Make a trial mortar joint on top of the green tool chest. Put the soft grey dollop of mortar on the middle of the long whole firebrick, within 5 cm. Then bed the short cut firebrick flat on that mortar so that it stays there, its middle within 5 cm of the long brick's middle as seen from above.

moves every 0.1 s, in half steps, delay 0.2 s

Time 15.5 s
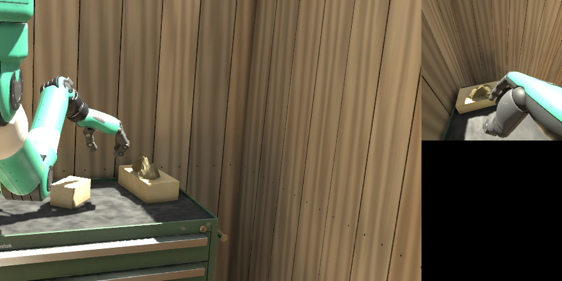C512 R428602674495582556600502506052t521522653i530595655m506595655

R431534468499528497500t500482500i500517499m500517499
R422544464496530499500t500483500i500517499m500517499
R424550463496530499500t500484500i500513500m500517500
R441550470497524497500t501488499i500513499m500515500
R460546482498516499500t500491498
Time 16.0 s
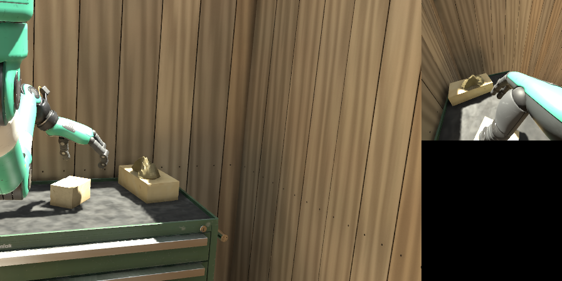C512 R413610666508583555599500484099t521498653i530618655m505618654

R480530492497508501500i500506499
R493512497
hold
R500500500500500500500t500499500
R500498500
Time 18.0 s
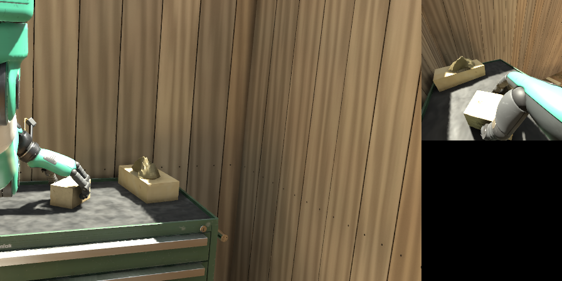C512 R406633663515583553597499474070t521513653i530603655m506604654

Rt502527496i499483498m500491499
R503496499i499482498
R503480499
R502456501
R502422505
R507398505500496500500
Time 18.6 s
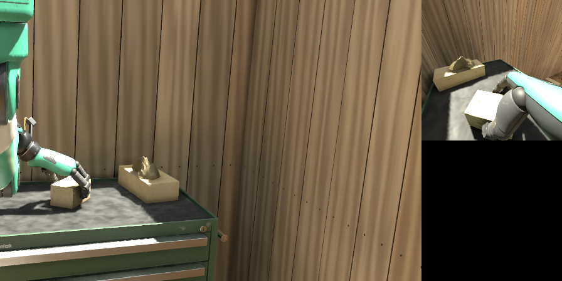C512 R406630663515584553597499474068t519515653i529603655m505604655

R526400515500488500500
R545412527500480500500
R566436539500472500500
R579454549502466501500
R585466551503464499500
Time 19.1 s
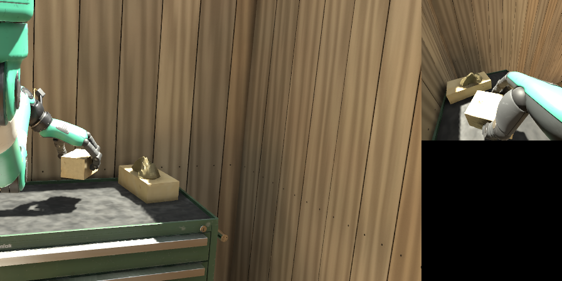C512 R415608670507584554599499489068t519515653i529603655m505604655

R584468553503464499500
R584468553502464501500
R586466554504462501500
R583468551504462500500
R581470552504464500500t505527497
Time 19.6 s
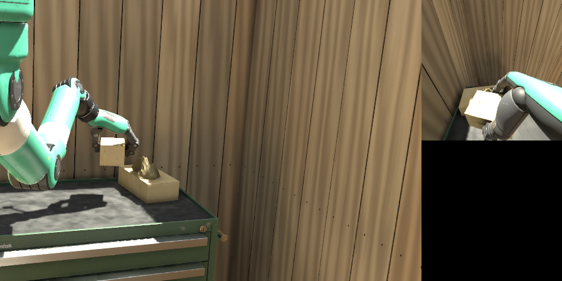C512 R436602683490584553598500520068t519515653i529603655m505604655

R577478550502468501500
R571484543502470501500
R554498532504476501500
R537506521504486501500
R517504511503494499500
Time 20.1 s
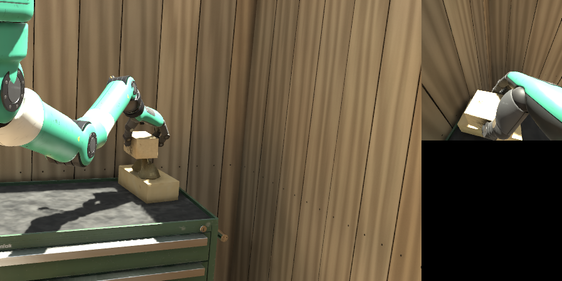C512 R457599697473584546586500551068t520515653i529603655m505604655

hold
R498492499502500501500
R498492499502500501500
R500496500
R500506500
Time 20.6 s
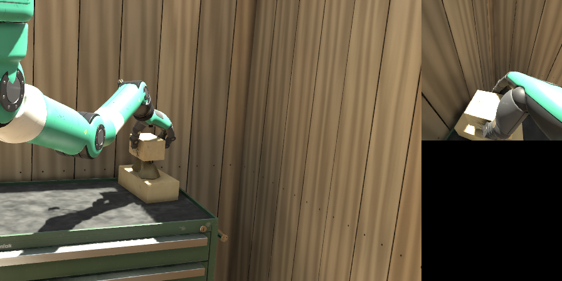C512 R459601699471584546584499554068t520515653i529603655m505604655

R501518498
R501524498
R501526498
R501528498
R501528498
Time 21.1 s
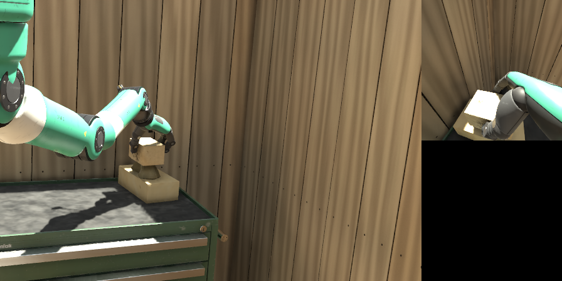C512 R459606699471584547584499554068t521515653i529603655m505603655

R501528498
R501534496
R500540496
R500544496t499526496m500493499
R500550496
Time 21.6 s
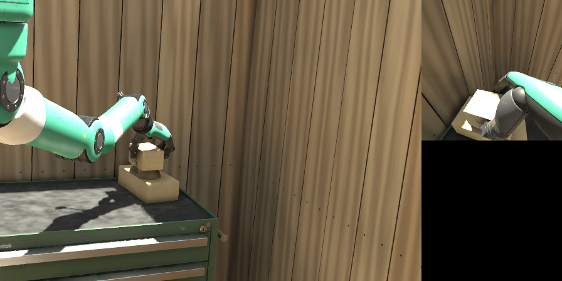C512 R459610699471583548584498554068t524514654i530603654m506603654

R501554496
R508552501
R514548503
R505540498
R494538489
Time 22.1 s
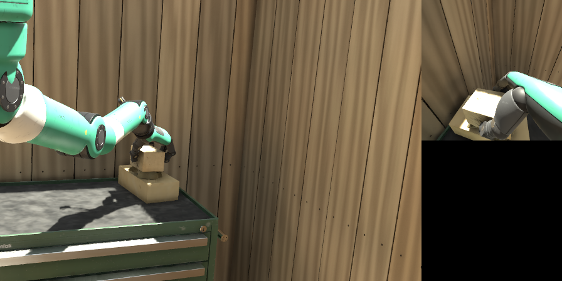C512 R460614700471582549584498554068t528514653i530603654m506601654

R483538483
R476538480
R476538480
R483538484
R496538494
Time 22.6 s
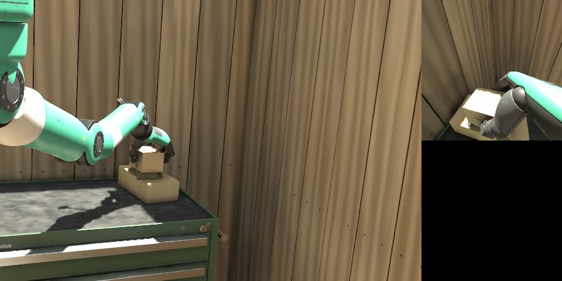C512 R458614698472582549585497553068t527517653i530606654m506604654

R506538502
R506538500
hold
R500536494
hold
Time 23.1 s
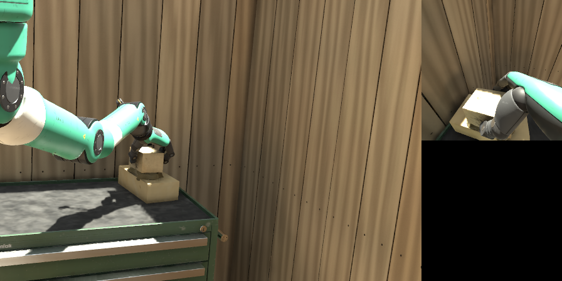C512 R459615699472583549584497554068t527516653i530604654m506603654

R498538495t497519498i499486499m500494499
R498524495t499506500i500495500m500498500
R498508495t500499500i500501500m500501500
R498504495m500502500
R497502497t499499500i500502500m500502500
